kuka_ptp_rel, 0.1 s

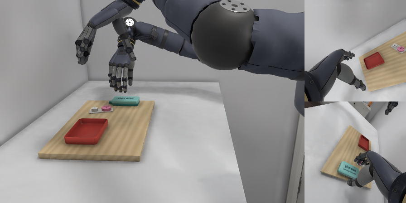R joints 65 47 -36 61 93 -99 -67, 592 -373 86, 0 0 -100, 24 97 0, 66, tips 15 6 125, 21 87 126, 4 88 125, -12 88 122, -28 90 109. L joints 98 0 -69 71 55 -98 63, 606 -77 244, 0 0 -100, -100 0 0, 96, tips 15 12 123, 21 -106 124, 4 -106 125, -13 -107 122, -28 -104 102. Torso joints 569. Base. Camera 501 610 372, 0 -94 -34, -100 1 -3

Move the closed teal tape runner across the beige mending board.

R: PTP_REL {A1 1.17, A2 -1.40, A3 -0.58, A4 -2.64, A5 -0.43, A6 -0.79, A7 -2.42}
R: GRIP(66.1)
